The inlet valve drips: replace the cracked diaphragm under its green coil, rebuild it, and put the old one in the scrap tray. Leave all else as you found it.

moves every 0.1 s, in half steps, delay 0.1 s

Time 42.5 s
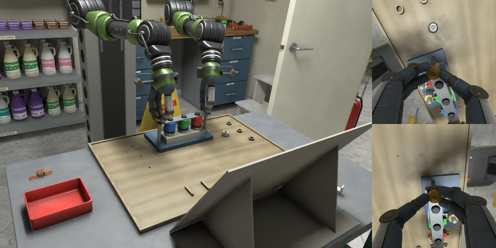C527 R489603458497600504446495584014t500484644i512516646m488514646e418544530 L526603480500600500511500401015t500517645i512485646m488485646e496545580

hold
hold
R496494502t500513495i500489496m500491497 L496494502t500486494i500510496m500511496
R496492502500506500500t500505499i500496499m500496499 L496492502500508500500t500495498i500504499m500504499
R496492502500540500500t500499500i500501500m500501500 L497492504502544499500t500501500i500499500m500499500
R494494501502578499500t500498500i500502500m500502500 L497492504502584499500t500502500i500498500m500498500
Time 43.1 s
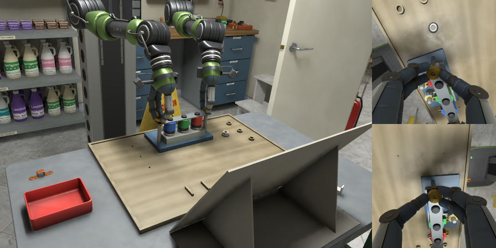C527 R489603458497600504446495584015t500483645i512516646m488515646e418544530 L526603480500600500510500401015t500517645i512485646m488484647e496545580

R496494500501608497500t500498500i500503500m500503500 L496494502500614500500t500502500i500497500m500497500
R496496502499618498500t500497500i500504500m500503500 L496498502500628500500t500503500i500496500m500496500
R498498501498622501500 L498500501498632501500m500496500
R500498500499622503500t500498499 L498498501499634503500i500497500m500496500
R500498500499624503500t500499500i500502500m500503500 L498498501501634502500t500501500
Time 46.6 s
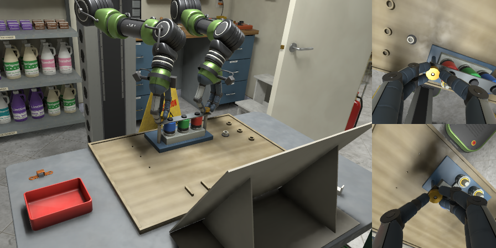C527 R489603457500600506516494599015t500484645i512516646m488515646e426540527 L526603480500600501437501423014t500517645i512486646m488484646e503540571

R499496503499382498500 L497496504497372499500
R497496504499408498500 L497496504497400499500
R497496504499440498500 L497496504496434497500
R496498502499470498500 L497498504497466499500
L497496504499486498500
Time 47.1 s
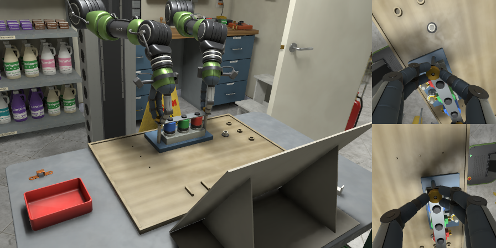C527 R489603458496600504448494585015t500484645i512516646m488515646e418543530 L526603480500600500508500400014t500517645i512486646m488485646e497545580

hold
hold
hold
R496494502t500510496i500492497m500493497 Lt500490497i500506498m500507498
R496492502500508500500t500501500i500499500m500499500 L496492502500508500500t500499500i500501500m500501500
R495492503500540500500t500499500i500501500m500501500 L496492505500544500500t500501500i500499500m500499500
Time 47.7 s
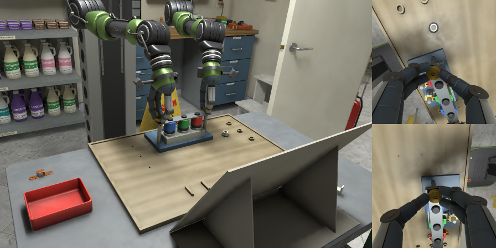C527 R489603458497600504445495584015t500484645i512517646m488516646e418544530 L526603480500600500512500401015t500518645i512486646m488484647e496545580

R495494503500578500500t500498500i500502500m500502500 L495494503502586499500t500502500i500497500m500497500
R496496502500606500500t500497500i500504500m500503500 L496496502499616498500t500502499i500496499m500496499
R496498502500620500500t500496499i500505500m500505500 L498496501500628500500t500503499i500494500m500494500
R498498501500622500500t500496499 L500498500498632501500t500504500i500494500
R497498499498624501500t500497500 L500496500499634503500t500503500i500496500
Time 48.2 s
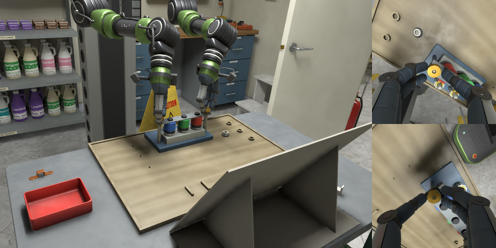C527 R488602458500600506508494599025t500479645i512521647m488520646e422542528 L525603481501600501444501417025t500522645i512480646m488480646e500543576

R497498499498624501500 L498498501499634503500t500501500i500498500
R498498501498624501500 L498496501501634502500
R497496504501622502500 L497496504501634502500
R497496504501622502500 L497496504503634501500
R497496504501622502500 L497496504503634501500
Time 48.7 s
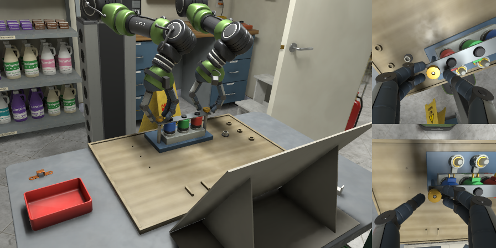C527 R489603458505600503586494551029t500476645i512522647m488522646e433534521 L526603481501600499400501506029t500524645i512478646m488478647e508532560

R497498504501618502500 L497498504502630499500
R495500503501594502500 L498498505502600499500
R495500503500562500500 L496498506502564499500
R496500505500530500500 L498498505502532499500
hold
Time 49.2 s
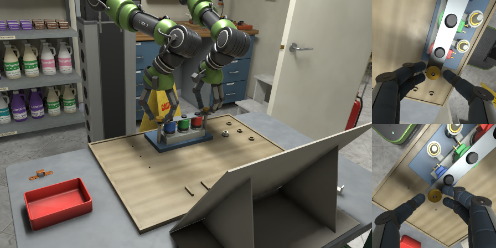C527 R488603458505600499598495482029t500476645i512522647m488522646e440525512 L525603481500600499432500574029t500524645i512478646m488478647e509520546

hold
hold
L497498504
Rt500503500i500497500m500497500 Lt500497500i500503500m500503500
R498498501500498500500t500505500i500495500m500495500 L497498504500496500500t500496500i500504500m500505500
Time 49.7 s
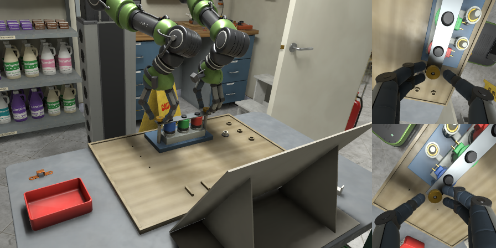C527 R488603458505600499598495480029t500476645i512522647m488522646e440525511 L526603481500600500435500576029t500524645i512478646m488478647e509518545

R499498503499494498500t500505500i500495500 L497496504500494500500t500496500i500504500m500505500
Rt500505500i500495500m500495500 L498496505500494500500t500496500i500504500m500505500
R499498503500496500500t500505500i500495500m500495500 Lt500496500i500504500m500505500
Rt500499500i500498500m500495500 Lt500496500i500504500m500501499
R499498503500494500500t500503499i500497499m500498499 L497498504500494500500t500501500i500501500m500502499
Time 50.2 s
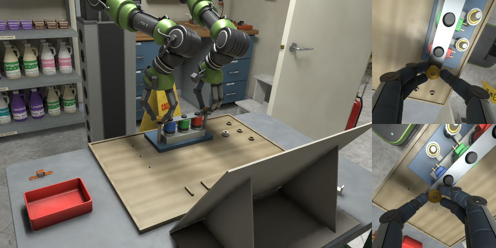C527 R488603458505600499598495483018t500482646i512517647m488516647e440525512 L526603481500600500433500574018t500518645i512483647m488483647e509519545

R499498503500462500500t500511496i500492497m500494497 L497498504500458500500t500495498i500505498m500506498
R498498501499422498500t500517492i500488495m500490495 L496498502499416498500t500488495i500509496m500512496
R498498501499394498500t500516493 L497498504499384498500
R499496503500382500500t500517493i500487495m500490496 L497496504498372501500t500487495i500509497m500512496
R501496502498380501500m500489496 L499496503498370501500t500486494i500510497m500513495
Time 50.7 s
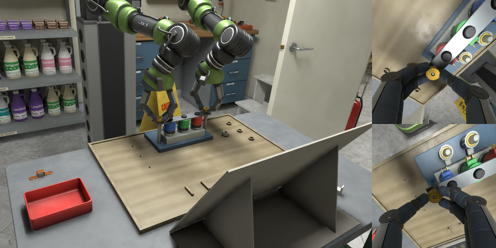C527 R489603458506600502596494529015t500483644i512516646m488514646e437529516 L525603481501600500405501532015t500517644i512485646m488484646e509525552

R501496502498378501500 L499496503498370501500t500484493i500512496m500515494
R499496503497378499500 L499496503498368501500
R499496503497378499500 L499496503498368501500
R499496503497378499500 L499496503498368501500
R499496503499378498500 L499496503497368499500
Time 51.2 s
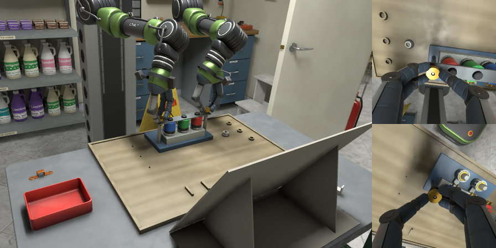C527 R489603458502600506534494594014t500484644i512516646m488514646e428538525 L526603480500600501423501437015t500517644i512485646m488485646e505538569

R499496503499380498500 L499496503497368499500
R499496503499384498500 L497496504496372497500
R498496501496408497500 L499496503496400497500
R498496501498438496500 L497496504496436497500
R498496501498468496500 L499496503499468498500
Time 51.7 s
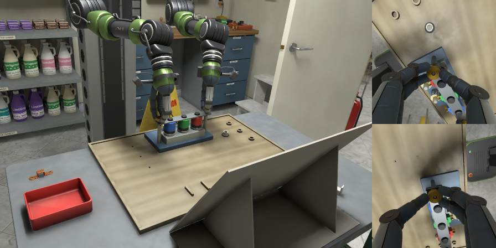C527 R489603458497600505458494590014t500484644i512516646m488514646e419543529 L526603480499600501498501400015t500517644i512485646m488485646e497544580

hold
Li500510496m500513495
Ri500486494
hold
Rt500513495i500488496m500491497 Lt500487495i500508497m500510496
R496494502t500505499i500496499m500497499 L496494502t500495498i500503499m500504499
R496492502500504500500t500499500i500501500m500501500 L496492502501506497500t500501500i500499500m500499500
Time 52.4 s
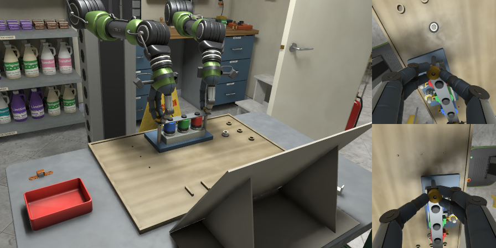C527 R489603458497600504445495583015t500484645i512516646m488515646e418544530 L526603480499600500512500401015t500517644i512485646m488485646e496545580

R496492500500536500500t500498500i500502500m500502500 L497492504501540497500t500502500i500498500m500498500
R496494500500576500500t500497500i500503500m500503500 L497494504502582499500t500503500i500497500m500497500
R496496502500606500500t500497500i500504500m500503500 L499496503500614500500t500503500i500497500m500496500
R498498501500618500500 L498498501498628501500
R500498500500622500500i500503500m500502500 L500498500498634501500i500497500m500496500
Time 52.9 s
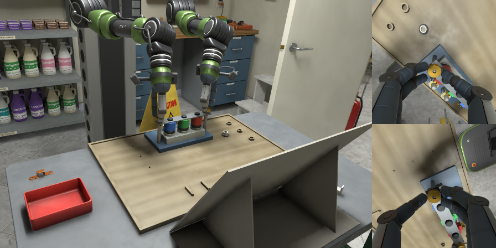C527 R488602458500600506488494599023t500479645i512520647m488519646e420543529 L525602481501600501463501407023t500522645i512481646m488481646e499544578

R500498500500622500500t500499500m500502500 L500498500499634503500i500497500
R498498501499622503500t500498500m500502500 L498498501501634502500
R496498502501622502500m500502500 L496498502501634502500t500501500
R497498504501622502500 L497496504501634502500i500499500m500499500
R496498505501624502500 L497496504503634501500t500501501
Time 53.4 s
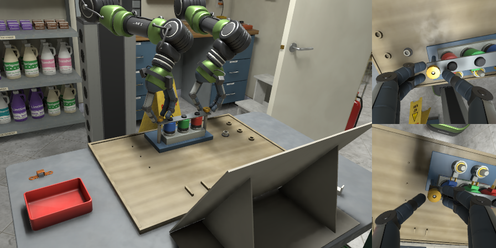C527 R489603458505600504573494568028t500477645i512522647m488522646e431536523 L525603480501600499401501483027t500523645i512478646m488478647e507535564

R497498504501622502500 L498496505503634501500
R497498504501620502500 L498498505503632501500
R496498502501596502500 L496498506503604501500
R495500503501564502500 L496498506504568498500
R496500505500534500500 L496498506502534499500
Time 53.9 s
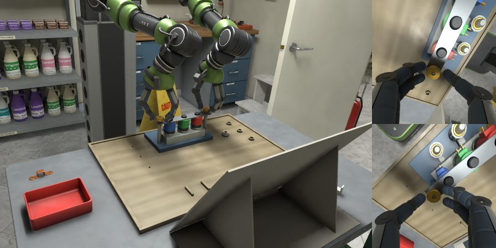C527 R489603458505600499599495489028t500477645i512522647m488522646e439526513 L526603481499600499428500569029t500524646i512478646m488478647e510521547

L498498505502514499500
hold
hold
hold
R498498501500496500500t500502500i500497500m500498500 L499498503499496498500t500497500i500502500m500502500
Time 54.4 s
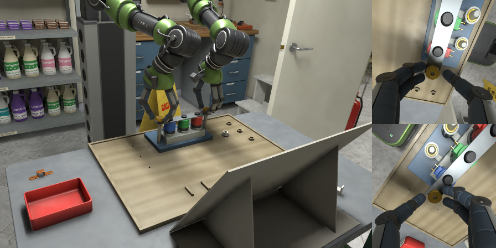C527 R489603458505600499598495479028t500477645i512522647m488522646e440525512 L525603481500600500435500576029t500524646i512478646m488478647e509518545

R498498501500492500500t500504500i500495500m500495500 L497496504499494498500t500494500i500504500m500505500
Rt500504500i500495500
Rt500504500i500495500m500495500 L498496505500496500500t500494500i500504500m500505500
Rt500504500i500495500m500495500 Lt500494500i500504500m500505500
R499498503500492500500t500499500i500499500m500495500 L499498503500492500500t500499500i500504501m500501500
